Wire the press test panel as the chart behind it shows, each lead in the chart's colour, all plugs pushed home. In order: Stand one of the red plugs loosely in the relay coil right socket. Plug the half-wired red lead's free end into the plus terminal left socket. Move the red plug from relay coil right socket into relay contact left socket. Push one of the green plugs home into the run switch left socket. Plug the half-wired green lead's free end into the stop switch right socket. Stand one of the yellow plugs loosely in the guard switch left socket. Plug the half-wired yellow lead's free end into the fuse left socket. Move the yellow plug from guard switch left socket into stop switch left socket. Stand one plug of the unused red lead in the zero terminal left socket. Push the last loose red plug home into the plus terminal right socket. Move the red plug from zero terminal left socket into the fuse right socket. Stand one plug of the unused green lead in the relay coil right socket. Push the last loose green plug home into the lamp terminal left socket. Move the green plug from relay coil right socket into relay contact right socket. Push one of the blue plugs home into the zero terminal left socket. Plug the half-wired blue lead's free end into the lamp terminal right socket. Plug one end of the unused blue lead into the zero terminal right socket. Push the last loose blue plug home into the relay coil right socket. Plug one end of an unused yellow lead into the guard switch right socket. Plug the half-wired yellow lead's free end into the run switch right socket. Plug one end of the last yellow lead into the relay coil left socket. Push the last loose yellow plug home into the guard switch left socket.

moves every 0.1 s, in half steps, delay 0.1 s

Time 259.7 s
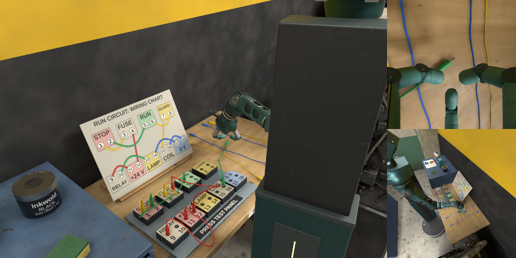C529 R531678555513587548594475521024t500480637i517510636m483510636e573618474

R498546514
R499536504
R500522500500500500500
R501510498
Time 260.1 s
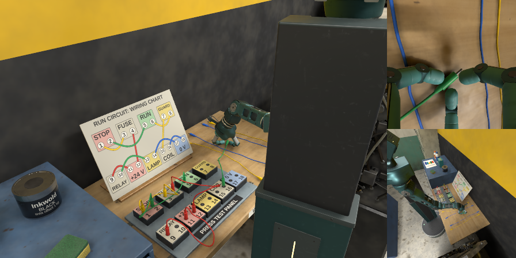C529 R531686557513587549595475520024t500480636i517510636m483510636e572617477

R500504500
hold
hold
Rt500503500i498499500m502499500
Rt500505500i496498500m504498500
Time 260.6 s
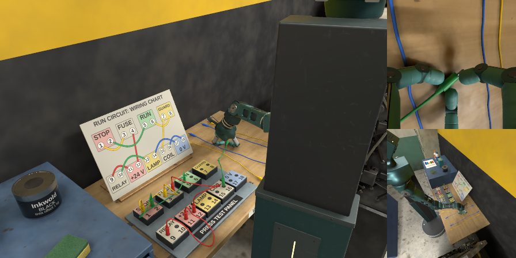C529 R531686557513587549595475520023t500481636i517510636m483510636e572617477

Rt500505500
Rt500504500i496498500m504498500
Rt500500499i499499499m501499499
Rt500502499i496498498m504498498
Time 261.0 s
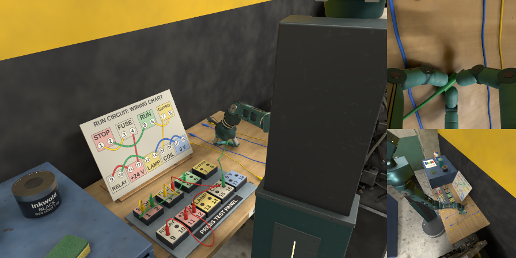C529 R531686557513587548595475520014t500486636i513508636m487508636e572617477

Rt500504497i494497496m506497496
hold
R500500500t500505497i496498498m506496496
R500494500i499499500
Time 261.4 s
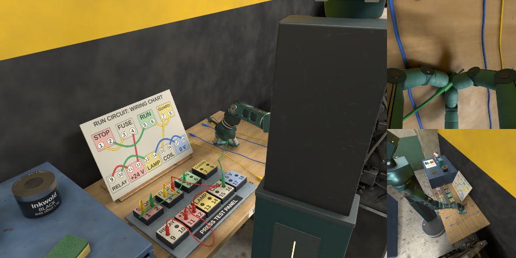C529 R531686557513587548595475520009t500486636i508505632m487507635e572617477

R500488500t500504498i501501502m506496497
R500478500t500503498i503502503m505497497
R500470500
R500466500i501501502
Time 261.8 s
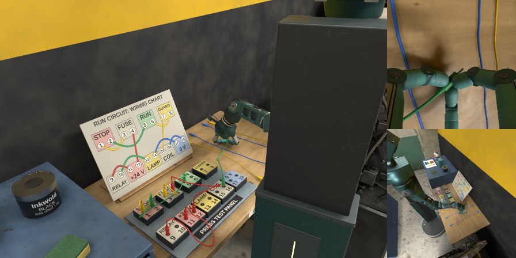C529 R531683557513587549595475520010t500486636i510506634m488507636e572617476

R501466498i500500501
R501478498
hold
hold
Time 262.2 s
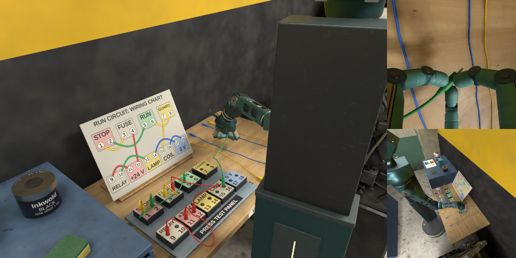C529 R531677557513587549595475520010t500486636i510506635m488507636e573618475

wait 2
Rm504496496
Ri499500500m504496496
Rm504496496
Rm504496496
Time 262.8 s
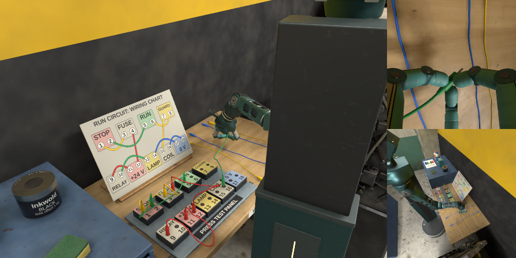C529 R531677557513586549595475520010t500486636i510506635m488507636e573618475

Rm504496496
Rm504496496
R499492492498498499500m505495496
R497478469496494499500i499500499m505495495
R493460445493488499500m505495495
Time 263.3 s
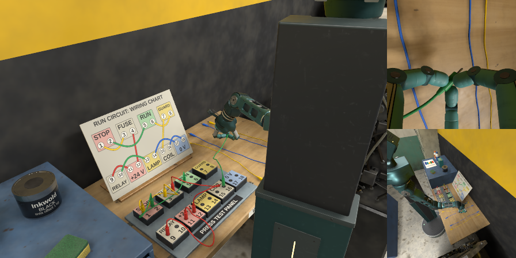C529 R531675554512587548594475522010t500486636i510506635m488507636e573619474

R490446424491482498500t500504497m506495495
R489436410488480498500t500505496i498499499m507494494
R488432405487480497500t500506496i496498499m508493493
R485434402485480496500t500507495i496498498m509492492
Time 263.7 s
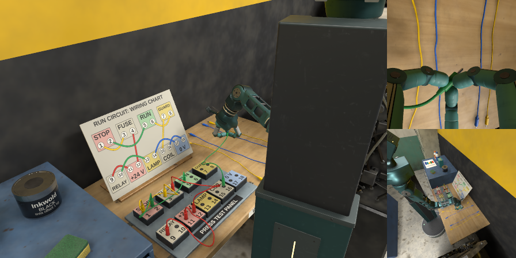C529 R529664538507590543590476536009t500486636i509505634m488507636e576621467

R481442401485480496500i497499499m509492492
R472450399487478497500t500506496i500500501m508493493
R461462397487478497500i502501503m507493493
R449474395485478496500t500505496i503502503m507493493
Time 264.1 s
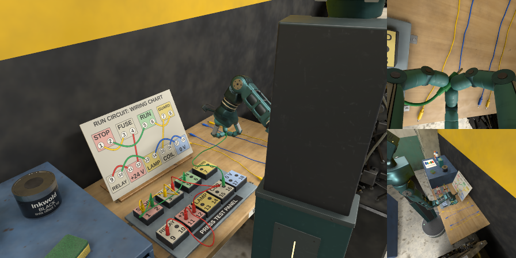C529 R523651513502594535581478554008t500487636i508504633m488507636e575623460

R441486396484480497500i503502503m506493494
R437494401486480498500m506494494
R434498401486478498500i500500501m507493494
R437498401487478497500i498499499m508493493
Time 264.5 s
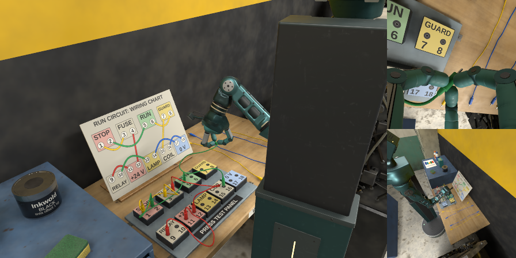C529 R509649491500597525571482568010t500487636i511506635m488507636e570622457

R446500396487478497500t500506496m508492493
R464500393486478498500m507493493
R495500390486480498500t500505496m507493493
R527500390486480498500i499500500m507493493
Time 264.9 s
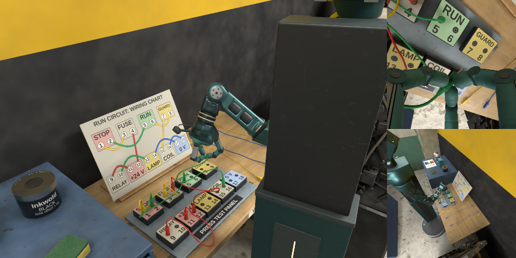C529 R502649467499599516559487580009t500487636i510506634m488507636e567622452

R552502397486478498500m508492492
R563516409486478498500t500506496i499500500m508492492
R558546424486480498500i499500500m508492492
R543574442487480497500t500505496i500500501m507493493
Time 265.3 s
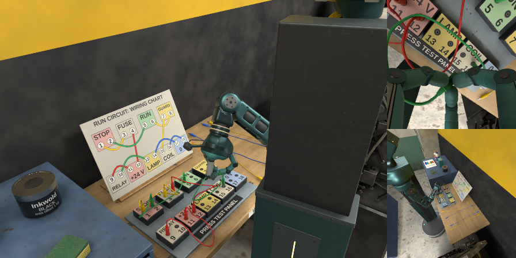C529 R514654446499600506545495589009t500487636i510506634m488507636e580625446

R521594471490482497500t500504497i501501502m506493494
R504594495491488498500t500505496i500501501m507493493
R499578504t500506497i494497496m508495495
R496554505
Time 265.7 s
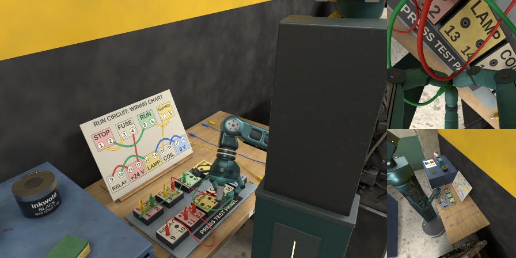C529 R517673443500600500536500593010t500487636i510506635m488507636e586626444

R494526508
R493502512i498499499m508496495
R491490514t500503498i502501502m505497497
R487486515t500505497i501500501m507496496
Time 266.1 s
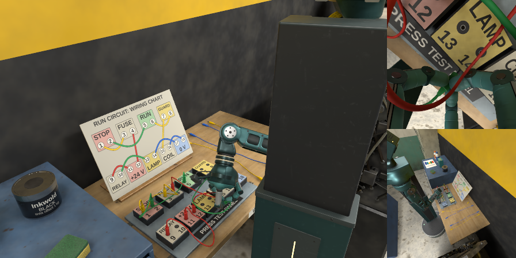C529 R516675444500600500537500593007t500487636i506503632m487507637e585626445

R486488517t500506497i499499500m508495495
R487490515t500504498i500500501m506496497
R487494515m507496496
R489496514m506496496
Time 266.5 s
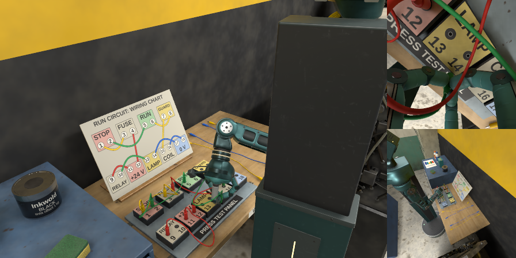C529 R513673448500600500537500593007t500487637i506504634m487508638e582625446

Rt500505497
R499496502t500506496i498499498m509495494
R504490495t500507496i496498497m510494493
R505480494t500508495i495497496m511493492
